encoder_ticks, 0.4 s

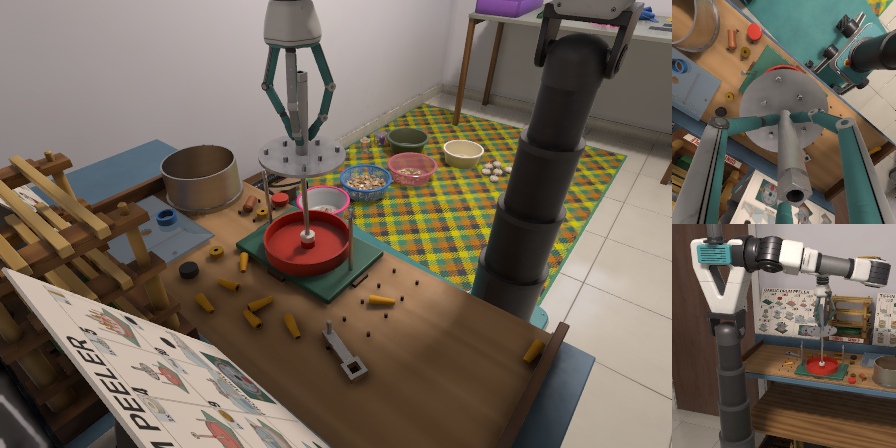R joints 57 70 -71 133 74 -89 -37, 422 -292 267, 0 1 -100, -14 99 0, 14, tips 0 -12 198, 13 8 199, -12 7 198. Torso joints 540. Base. Camera 866 172 567, -60 -53 -60, -65 76 -2
2700,2839,1244,3558,2888,1038,1628,14,0,-12,198,13,8,199,-12,7,198,540,0,0,2048

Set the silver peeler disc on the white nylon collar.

2690,2839,1243,3534,2899,1054,1620,28,0,11,189,-22,-13,181,22,-9,182,540,0,0,2048
